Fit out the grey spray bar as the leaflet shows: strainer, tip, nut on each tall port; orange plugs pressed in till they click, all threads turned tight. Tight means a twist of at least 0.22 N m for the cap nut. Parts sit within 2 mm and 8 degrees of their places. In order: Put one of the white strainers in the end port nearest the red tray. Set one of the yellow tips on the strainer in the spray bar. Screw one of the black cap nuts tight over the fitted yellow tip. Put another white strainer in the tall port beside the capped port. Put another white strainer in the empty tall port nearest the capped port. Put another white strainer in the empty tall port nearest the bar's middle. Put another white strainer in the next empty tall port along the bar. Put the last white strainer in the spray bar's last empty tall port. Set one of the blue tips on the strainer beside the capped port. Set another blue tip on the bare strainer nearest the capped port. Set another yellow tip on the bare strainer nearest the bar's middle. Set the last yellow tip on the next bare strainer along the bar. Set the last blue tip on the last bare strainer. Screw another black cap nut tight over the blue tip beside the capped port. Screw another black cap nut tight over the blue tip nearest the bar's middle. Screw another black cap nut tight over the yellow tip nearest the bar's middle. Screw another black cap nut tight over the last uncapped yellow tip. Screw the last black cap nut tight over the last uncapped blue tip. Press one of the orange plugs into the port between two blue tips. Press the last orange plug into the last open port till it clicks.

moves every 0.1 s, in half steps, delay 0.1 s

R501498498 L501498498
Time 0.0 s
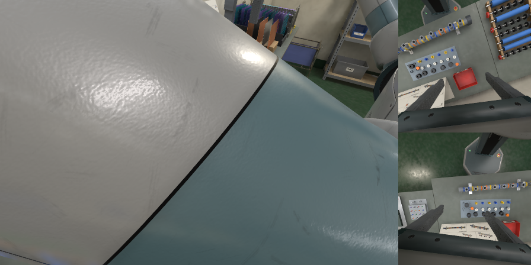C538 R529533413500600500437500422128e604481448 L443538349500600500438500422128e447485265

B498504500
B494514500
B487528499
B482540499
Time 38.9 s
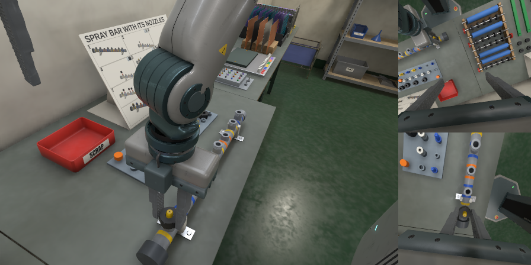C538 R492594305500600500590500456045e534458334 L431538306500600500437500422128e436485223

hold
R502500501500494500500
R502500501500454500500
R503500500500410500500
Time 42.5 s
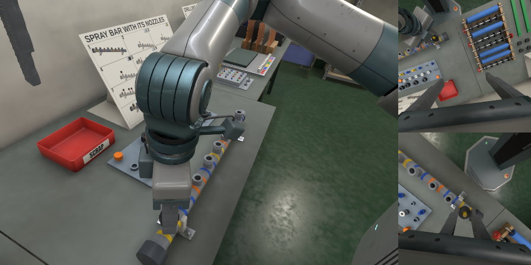C538 R492595305500600500509500400034e526506379 L432538306500600500437500422128e435485223

hold
hold
hold
R503498500500546500500
R503498500500592500500
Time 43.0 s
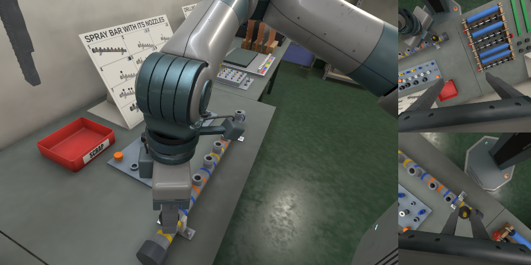C538 R492595305500600500509500400033e526506379 L432538306500600500437500422128e435485223

R503498500500628500500e503474492
R503498500500640500500
R503498500500644500500
R502498501500646500500e504468488
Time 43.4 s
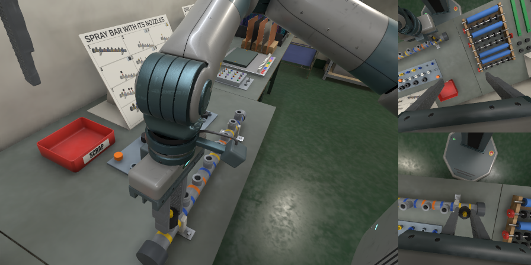C538 R492595305500600500443500418033e527503378 L432538306500600500437500422128e435485223

R502498501499646502500
R502498501500646500500
R502498501500646500500e505462484
R503496500500646500500
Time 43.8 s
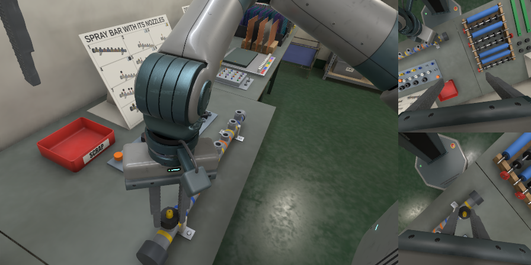C538 R492595305500600500401500487034e527497376 L432538306500600500437500422128e435485223

R503496500500646500500
R503496500502646501500
R503496500502646501500e505456474
R504496501502646501500
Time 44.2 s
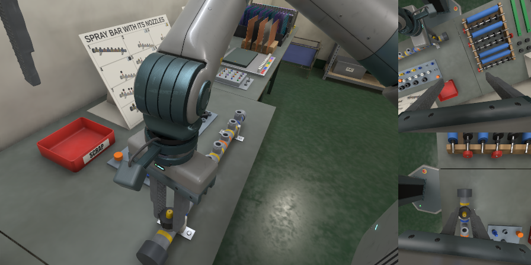C538 R492596305500600500423500564034e528491372 L431538306500600500437500422128e435485223

R504496501500644500500e507450465
R504496501500644500500
R504496501500646500500
R504496501500646500500
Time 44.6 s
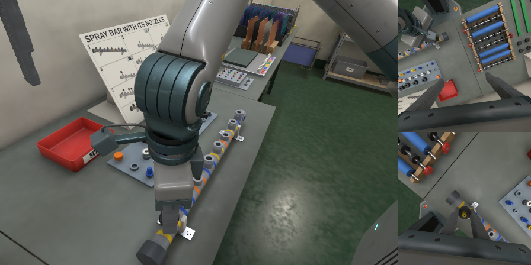C538 R492596305500600500495500600034e529483367 L431538306500600500437500422128e435485223

R503496500500646500500
R503496500500646500500e508446440
R503496500500646500500
R503496500500646500500
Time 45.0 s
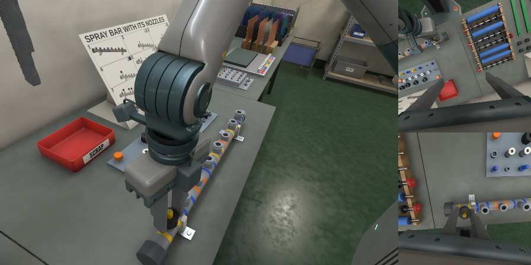C538 R492596305500600500571500571034e530474359 L432538306500600500437500422128e435485223

R503496500500644500500
R503494500500640500500
R503494500500622500500
R503494500500600500500
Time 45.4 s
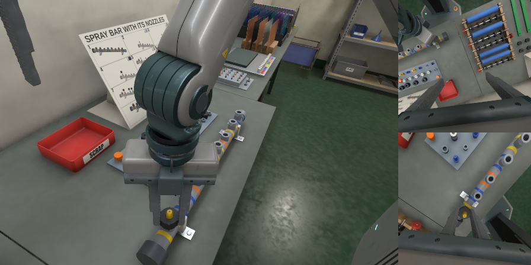C538 R492596305500600500600500497034e532465346 L432538306500600500437500422128e435485223

R503494500500568500500
R503494500500540500512
R503494500500518500500
R503496502500508500500
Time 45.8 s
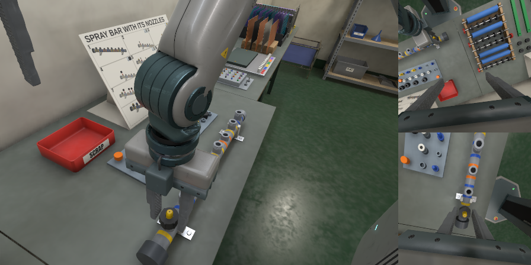C538 R492595305500600500592500460046e533461338 L432538306500600500437500422128e435485223

hold
R502500501500494500500
R503498500500454500500
R503498500500408500500
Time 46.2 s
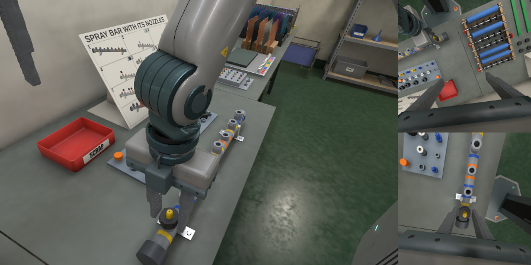C538 R492595305500600500592500460046e533460338 L432538306500600500437500422128e435485223

R503498500500374500500
R502498501502360501500
R502498501502356501500
R503498500502354501500
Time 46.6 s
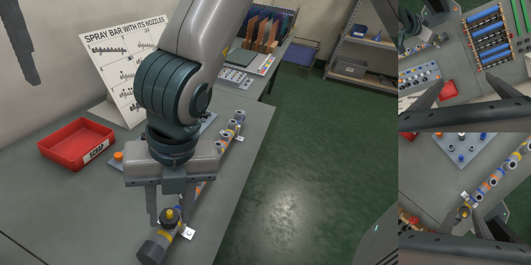C538 R492595305500600500596500527046e532466348 L432538306500600500437500422128e435485223

R503498500500354500500
R503500500500354500500
R502500501500354500500
R502500501500354500500
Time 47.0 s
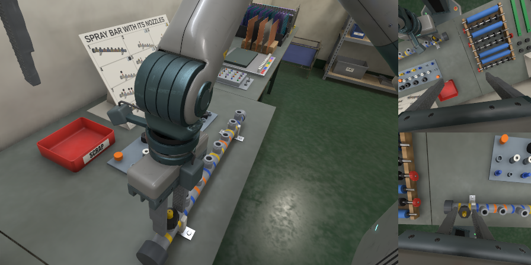C538 R492595305500600500544500590046e530475360 L432538306500600500437500422128e435485223

R502498501500354500500e492556547
R503498500500354500500
R503498500500354500500
R503498500500354500500e493550535
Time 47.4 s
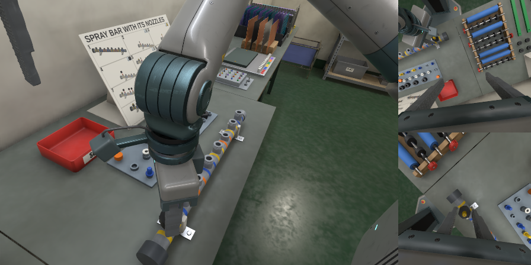C538 R492595305500600500463500593046e529484368 L432538306500600500437500422128e435485223

R503498500500354500500
R503498500500354500500
R503500500500354500500e496544525
R502500501500354500500
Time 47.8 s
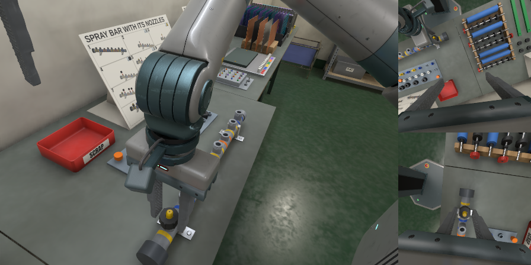C538 R492595305500600500406500535046e528492373 L432538306500600500437500422128e435485223

R503498500500354500500
R503498500500354500500e495540519
R503498500500354500500
R502500501500354500500
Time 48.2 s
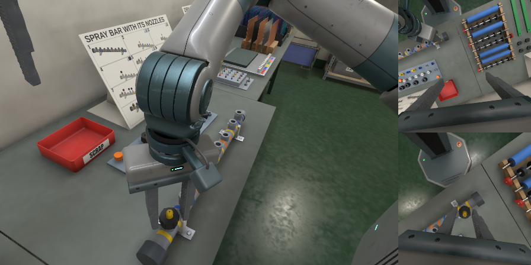C538 R492595305500600500411500454046e527499377 L432538306500600500437500422128e435485223

R502500501500354500500e496536512
R502500501502358501500
R503498500502376501500
R503498500502400501500
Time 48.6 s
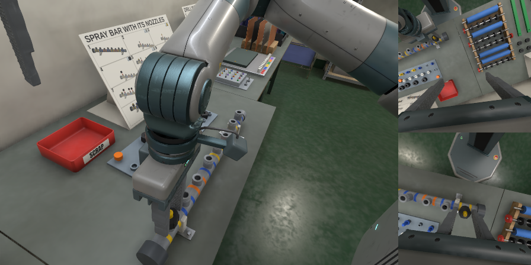C538 R492595305500600500473500404046e527504379 L431538306500600500437500422128e435485223

R503500500500432500500
R503504500500460500500
R503504500500480500500
hold
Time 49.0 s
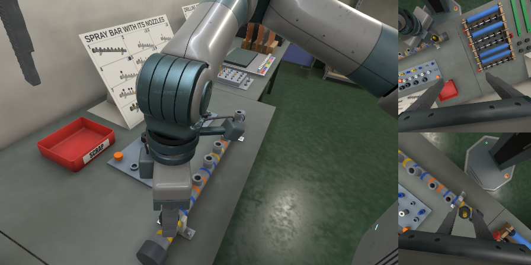C538 R492596305500600500511500401046e526508380 L432538306500600500437500422128e435485223

hold
R503498500500500500460
R503498500500500500460
R502498501500500500460
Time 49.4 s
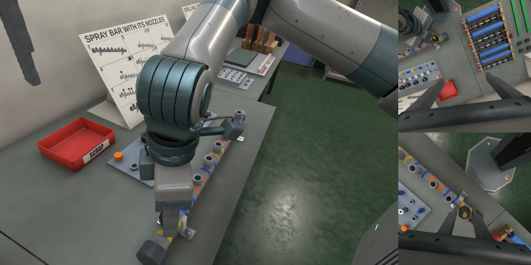C538 R492596305500600500513500401034e526508380 L432538306500600500437500422128e435485223

R503498500500500500490
R503498500500500500490
R503498500500502500490
hold
hold
R503498500500500500500
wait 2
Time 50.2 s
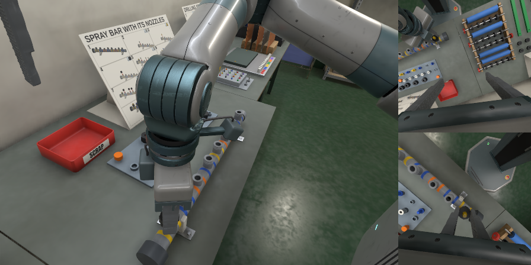C538 R492596305500600500513500401033e526508380 L432538306500600500437500422128e435485223

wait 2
R503498500500546500500e501488496
R503498500500592500500
R503498500500628500500
R503498500500640500500e503470490
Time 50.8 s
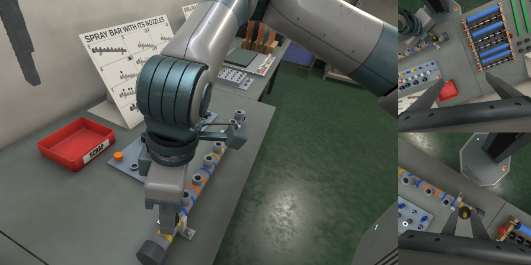C538 R492596305500600500483500401033e526507379 L432538306500600500437500422128e435485223

R502498501500644500500
R502498501500646500500
R502498501500646500500e504470488
R502498501500646500500
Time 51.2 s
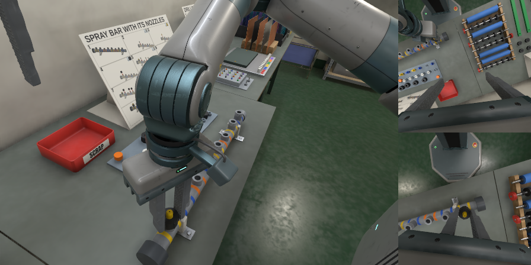C538 R492596305500600500417500445033e527502377 L432538306500600500437500422128e435485223

R502498501500646500500
R502498501500646500500e503464482
R503498500500646500500
R503498500500646500500
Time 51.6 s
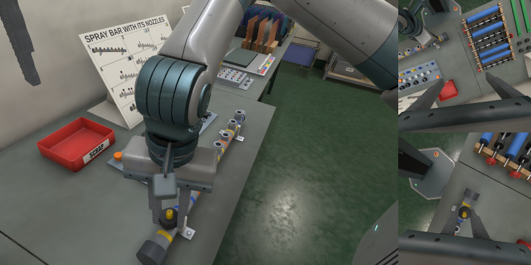C538 R492596305500600500403500524033e527496375 L432538306500600500437500422128e436485223

R504496501500646500500e506460479
R504496501500646500500
R504496501500646500500
R504496501500644500500e506456469
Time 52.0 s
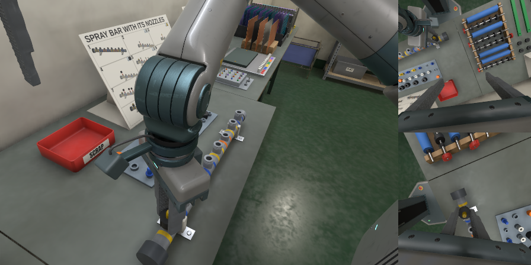C538 R492596305500600500453500588034e528489371 L431538306500600500437500422128e435485223

R504496501500632500500
R503496500500614500500
R503496500500590500500
R503496500500572500500
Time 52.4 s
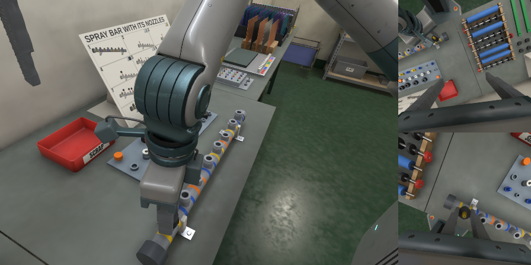C538 R492596305500600500522500597034e529482366 L431538306500600500437500422128e435485223

R503496500500556500500
R503496500500544500500
R503496500500530500500
R502496501
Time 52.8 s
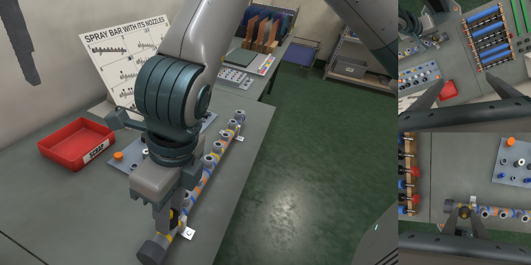C538 R492596305500600500548500588034e529479363 L432538306500600500437500422128e435485223

hold
hold
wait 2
R502496501500508503511
hold
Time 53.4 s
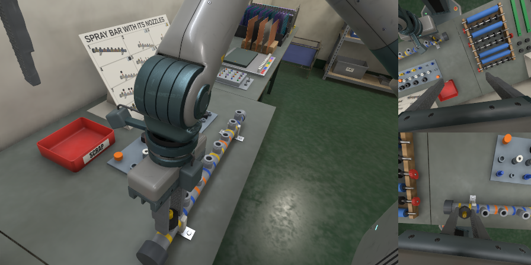C538 R492596305500600500551500586034e529479363 L432538306500600500437500422128e435485223

hold
R503498500500502500500
R503492500
R503480500
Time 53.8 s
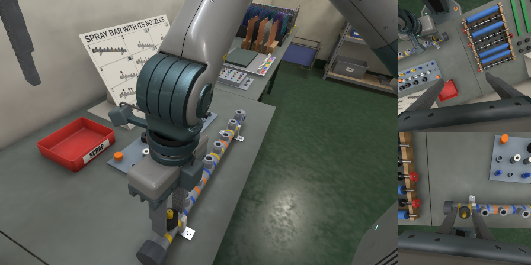C538 R492596305499600500554500584045e530478362 L432538306500600500437500422128e435485223

R503462500
R503444502
R498430516
R489422537
